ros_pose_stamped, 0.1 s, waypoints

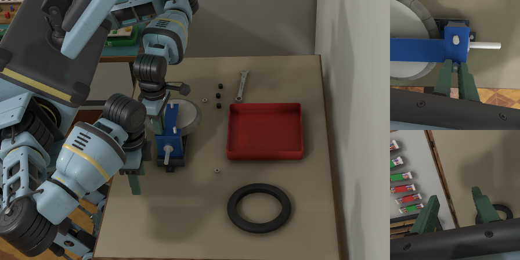R 357 -340 236, -1 0 -100, 0 100 0, 52. L 355 -34 129, 0 0 -100, -19 -98 0, 12. Base. Camera 679 -1379 1322, -12 74 -66, 99 9 -9
right_pose: {position: {x: 0.3570, y: -0.3398, z: 0.2356}, orientation: {x: 0.000, y: -1.000, z: 0.000, w: 0.003}}
right_gripper: {position: 0.0523}
left_pose: {position: {x: 0.3547, y: -0.0337, z: 0.1291}, orientation: {x: 0.995, y: -0.096, z: -0.001, w: 0.001}}
left_gripper: {position: 0.0118}
base: {forward: 0.0000, left: 0.0000, turn_left: 0.000}

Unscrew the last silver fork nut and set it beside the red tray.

right_pose: {position: {x: 0.3572, y: -0.3396, z: 0.2355}, orientation: {x: 0.000, y: -1.000, z: 0.000, w: 0.000}}
left_pose: {position: {x: 0.3547, y: -0.0337, z: 0.1321}, orientation: {x: 0.994, y: 0.111, z: -0.001, w: 0.001}}
left_gripper: {position: 0.0000}
base: {forward: -0.0003, left: 0.0003, turn_left: 0.000}
